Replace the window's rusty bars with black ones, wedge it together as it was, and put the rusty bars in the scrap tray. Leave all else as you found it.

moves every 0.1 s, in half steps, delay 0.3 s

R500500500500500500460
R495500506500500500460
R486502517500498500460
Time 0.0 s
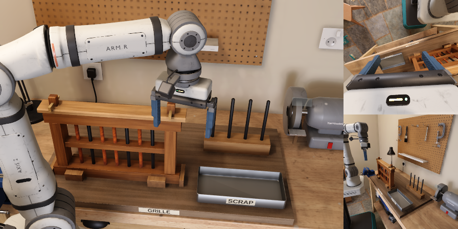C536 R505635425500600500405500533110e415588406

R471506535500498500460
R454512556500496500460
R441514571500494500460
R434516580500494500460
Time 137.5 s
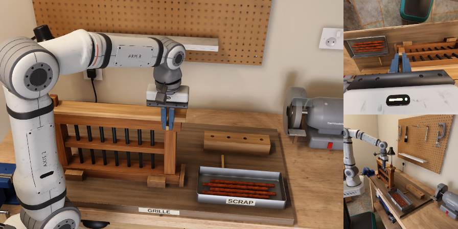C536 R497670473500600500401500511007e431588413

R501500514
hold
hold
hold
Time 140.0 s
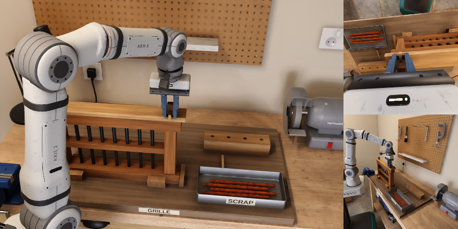C536 R499668487500600500400500510020e438589421

R550464521500500500506
R578482531
R599496537
R606500538
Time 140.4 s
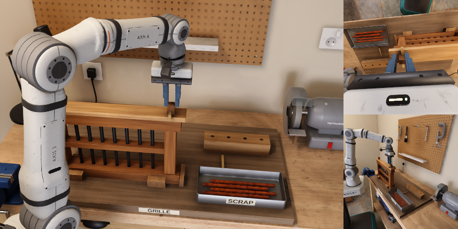C536 R502658488500600500400500510020e440590423

R604508537
R600522536
R591546534
R576570527
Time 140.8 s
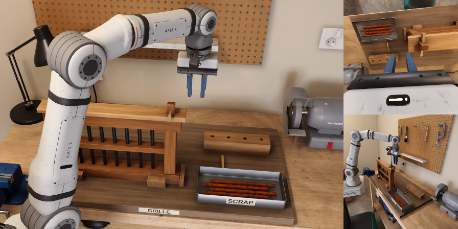C536 R523656496499600500400499510026e457596436

R554590519
R534602512
R518608507
R506610502
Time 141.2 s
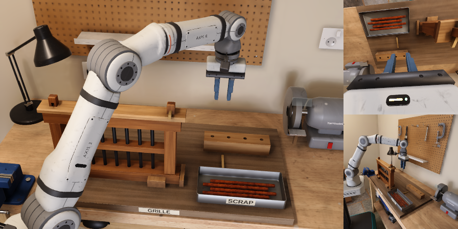C536 R540666502499600499400499510026e469604444

R501612498
R500612500
R500612500
R500610500
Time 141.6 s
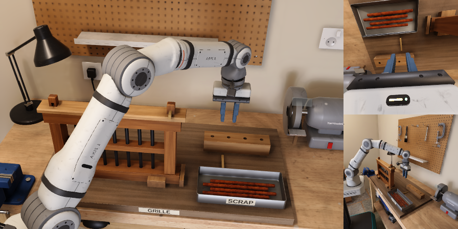C536 R545692504499600500400499510026e476610449

R498606499
R498602499
R500584500
R500556500
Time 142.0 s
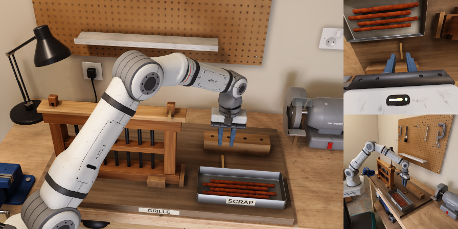C536 R546713504500600500400500510026e480615452

R500528500
hold
hold
hold
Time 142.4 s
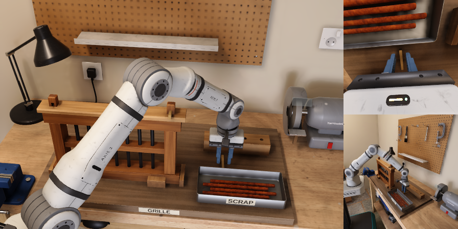C536 R545732504500600500400500510026e485622457

hold
R500512500
R500524500
R500530500
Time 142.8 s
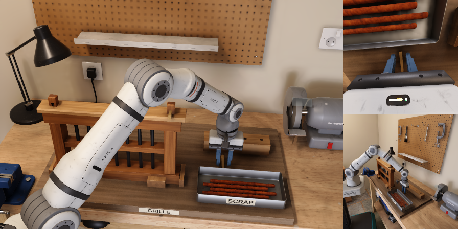C536 R545733504500600500400500510026e485622457

R500526500
R500514500
hold
hold
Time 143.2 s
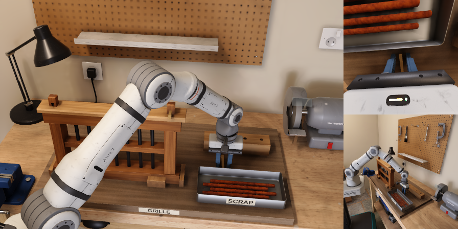C536 R545738504500600500400500510026e487624458

R500500500500500500474
hold
hold
hold
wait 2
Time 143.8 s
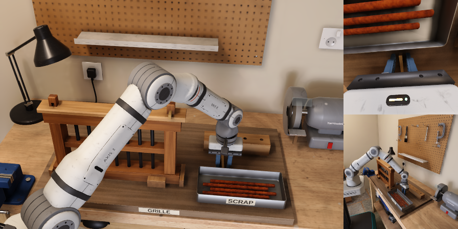C536 R546739504500600500400500510022e487625458

R501492498
R500478500
R500452500
R500424500
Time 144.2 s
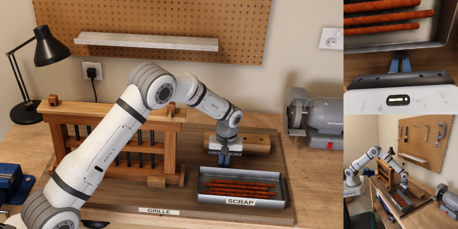C536 R546739504500600500400500510007e487625458

R500402500
R500390500
R500386500
R500388500
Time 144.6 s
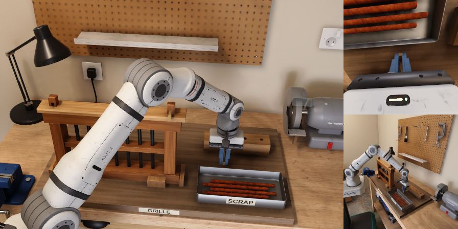C536 R546726504500600500400500510007e483618455

R500388500
R500388500
R498388499
R496386499
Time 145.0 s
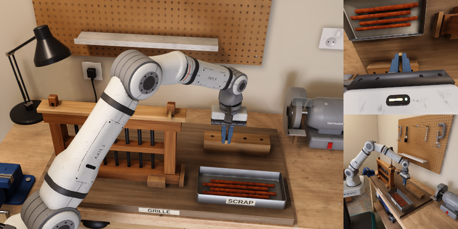C536 R546702504500600500400500510007e477611450

R485390496
R466396490
R442412486
R420432481
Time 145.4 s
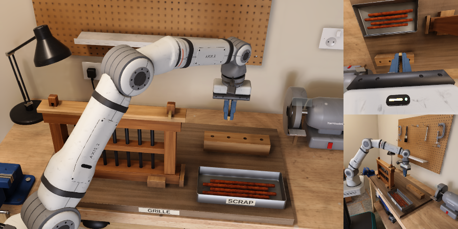C536 R545677504500600500400500510007e472607446

R404456475
R396478472
R392492471
R391498472
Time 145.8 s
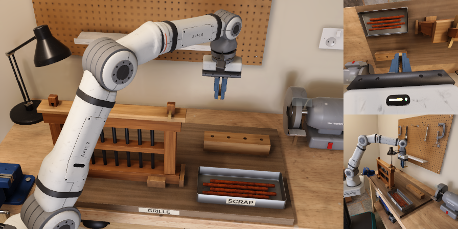C536 R531660501500600500400500510007e459597438

R391500472
R391502472
R391500472
R391500472
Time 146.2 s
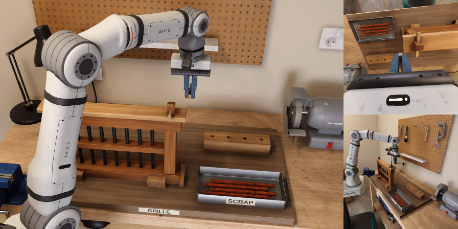C536 R510658495500600500400500510007e446592429

R391500472
R391500472
R391500472
R391500472
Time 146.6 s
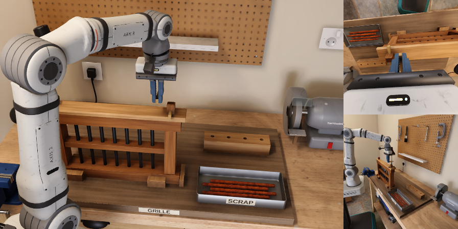C536 R483659489500600500400500510007e429588412

R389500474
R389500474
R389500474
R389500471
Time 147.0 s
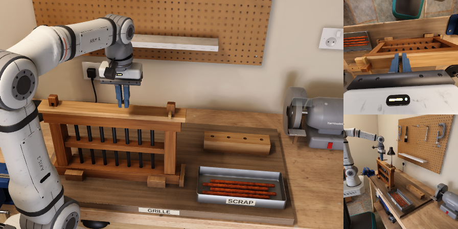C536 R463659483501600500400501510007e423588401

R389504474
R389510481
R391522491
R398536504
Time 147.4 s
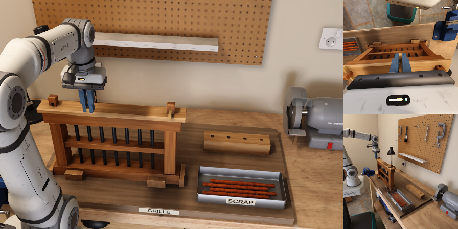C536 R439660477501600500400501510007e423590387

R416542517
R440536526
R465524530
R485510531
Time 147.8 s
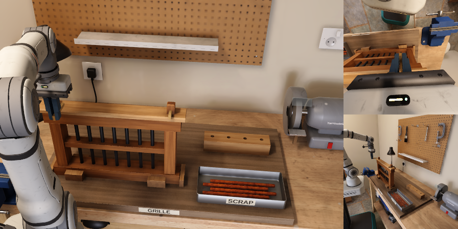C536 R416665475501600500400501510007e431590385

R498504524
hold
R500500503
hold
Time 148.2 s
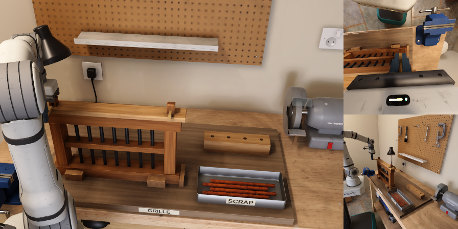C536 R407670481500600499400500510007e431589395

hold
R501500506
R501502511
R501502514
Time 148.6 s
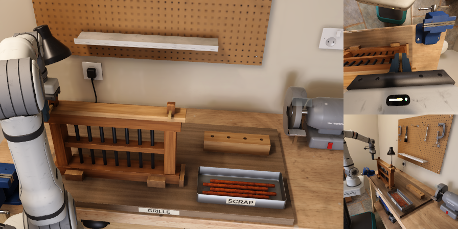C536 R408670482500600499400500510007e430588396

R501500511
R501500506
R500500503
hold
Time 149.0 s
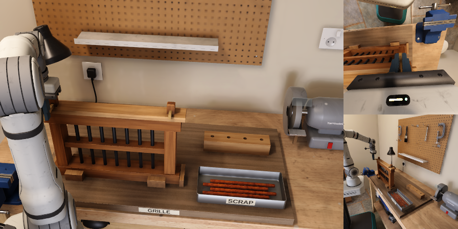C536 R408671484500600499400500510007e430588398

hold
R501500511
R503500528
R504502545
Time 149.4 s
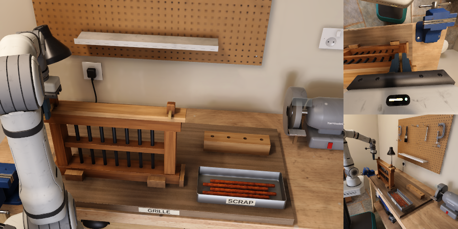C536 R408671485500600499400500510007e430588399

R505502551
R504500542
R502500525
R501500511
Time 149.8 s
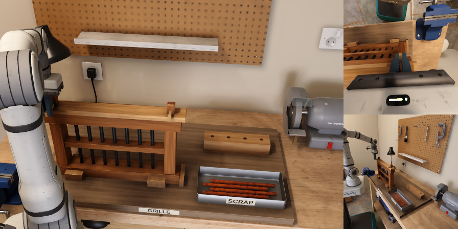C536 R409671492500600499400500510007e427588407

hold
hold
hold
R500500500500500500513
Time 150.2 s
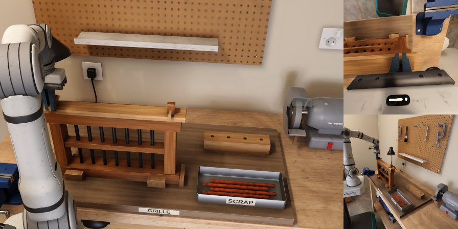C536 R409671497500600499400500510007e427588410

hold
hold
hold
R501498498
R500486497
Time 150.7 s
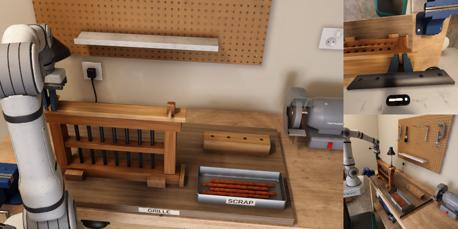C536 R409671497500600499400500510016e427588410

R500470497
R500460497
R501454496500500500540
R507444485500500500540
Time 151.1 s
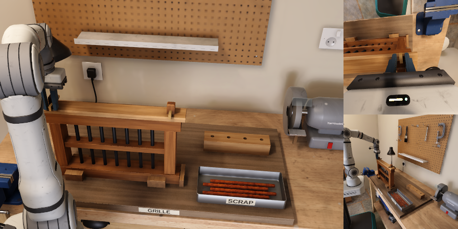C536 R409669497500600499400500510020e427588409

R517432473500500500540
R528428450500500500540
R536428434500500500540
R539432428500500500540
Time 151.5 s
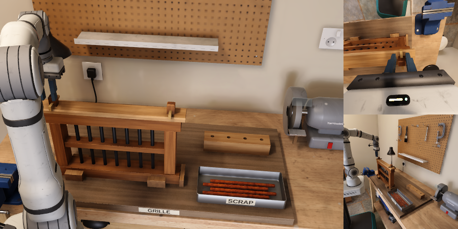C536 R410660495500600499400500510028e428588406

R535440433498500499540
R528456450498500499540
R517474470498500499536
R509488486
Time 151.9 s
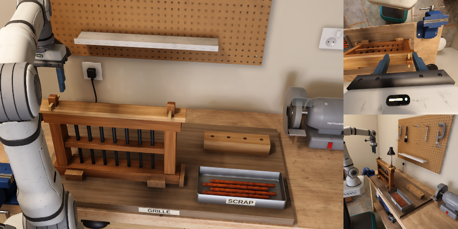C536 R417643481500600500400500510069e430590388

hold
hold
hold
hold
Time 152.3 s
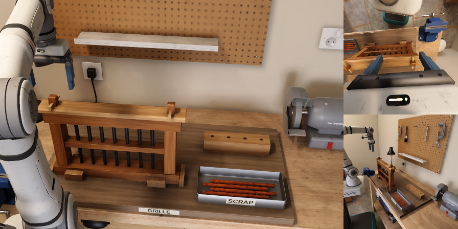C536 R421637475500600499400500510105e430591384

hold
hold
hold
hold
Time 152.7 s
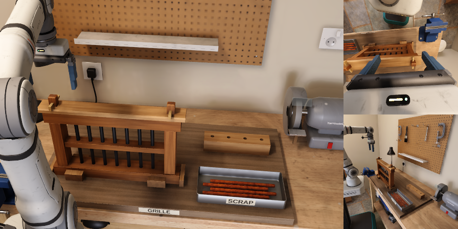C536 R421637475500600499400500510109e430591384

hold
hold
hold
hold
